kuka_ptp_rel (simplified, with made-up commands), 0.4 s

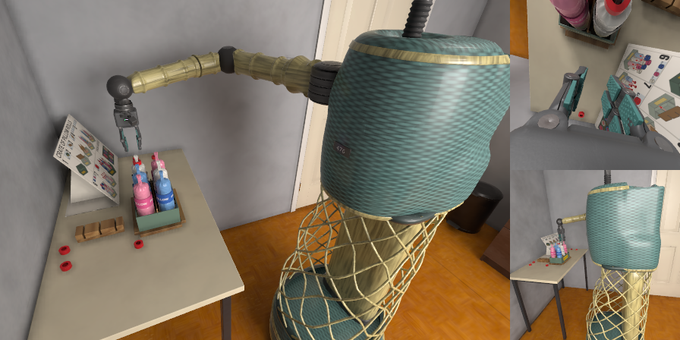R joints 89 79 83 92 90 82 -71, 681 -651 221, 1 1 -100, 100 -9 0, 37. Torso joints 734. Base. Camera 743 432 737, -44 -72 -54, -87 49 5

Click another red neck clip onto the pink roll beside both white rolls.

PTP_REL {A1 -2.88, A2 0.15, A3 -2.02, A4 -9.89, A5 1.52, A6 -4.83, A7 -10.14}
